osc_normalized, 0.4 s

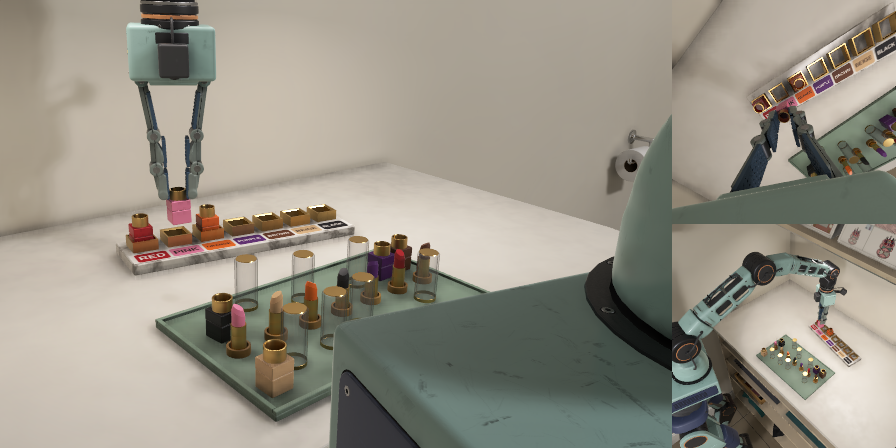R 675 90 104, -1 0 -100, -18 -98 0, 20. Camera -92 263 328, 84 -43 -34, -44 -90 4

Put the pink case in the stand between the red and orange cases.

[0.143, -0.011, -0.073, -0.006, 0.004, 0.057, 0.76]
